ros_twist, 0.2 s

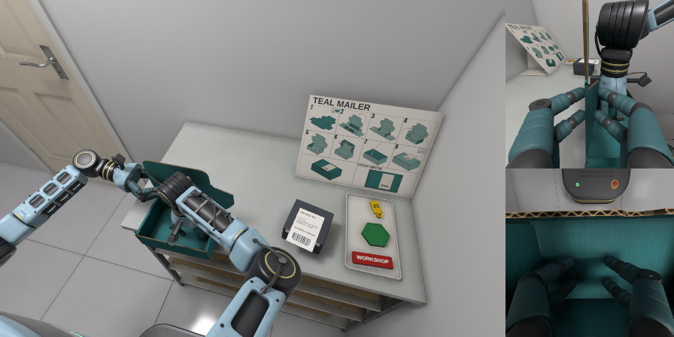R 437 -40 816, 0 0 -100, 0 100 0, 38, tips 19 -28 130, 19 27 130, -19 27 129, -19 -27 130. L 491 57 941, 1 -98 -21, -100 -1 0, 14, tips 19 18 129, 19 -12 128, -19 -13 128, -19 13 128. Base. Camera 148 -316 1548, 61 17 -78, 25 -97 -1

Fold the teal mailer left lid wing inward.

right_twist: {linear: {x: 0.000, y: 0.000, z: 0.000}, angular: {x: 0.00, y: 0.00, z: 0.00}}
right_gripper: {position: 0.048}
right_thumb: {thumb_x: 0.000, thumb_y: 0.000, thumb_z: 0.000}
right_index: {index_x: 0.000, index_y: 0.000, index_z: 0.000}
right_middle: {middle_x: 0.000, middle_y: 0.000, middle_z: 0.000}
right_ring: {ring_x: 0.000, ring_y: 0.000, ring_z: 0.000}
left_twist: {linear: {x: 0.015, y: -0.013, z: 0.001}, angular: {x: 0.00, y: 0.00, z: 0.00}}
left_gripper: {position: 0.000}
left_thumb: {thumb_x: 0.000, thumb_y: -0.023, thumb_z: -0.007}
left_index: {index_x: 0.000, index_y: 0.027, index_z: -0.011}
left_middle: {middle_x: 0.000, middle_y: 0.028, middle_z: -0.011}
left_ring: {ring_x: 0.000, ring_y: -0.025, ring_z: -0.011}
cmd_vel: {linear: {x: 0.000, y: 0.000}, angular: {z: 0.00}}
